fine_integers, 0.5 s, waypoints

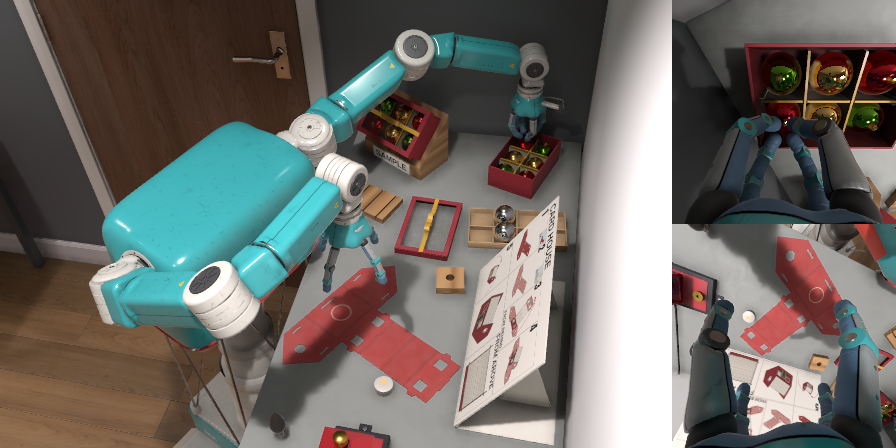R 352 38 266, 0 0 -100, 0 100 0, 126, tips 0 -73 123, 72 0 123, 0 72 123, -72 0 123. L 331 765 78, 0 0 -100, 77 -64 0, 14, tips 0 14 123, 14 0 123, 0 -14 123, -14 0 123. Base. Camera 1026 -685 1341, -50 51 -70, 78 62 -9
35192,3799,26640,3,-31400,-3,12610,0,-7256,12322,7237,0,12328,0,7238,12328,-7237,0,12328,33100,76479,7827,-28433,-13275,35,1419,0,1399,12336,1376,0,12289,0,-1360,12303,-1366,0,12325,0,0,0

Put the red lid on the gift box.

35162,3793,26656,2,-31410,-5,12610,0,-7253,12323,7235,0,12329,0,7235,12329,-7235,0,12329,32892,76624,6757,-28434,-13280,33,1425,0,1403,12332,1388,0,12286,0,-1372,12300,-1378,0,12323,1,0,-1
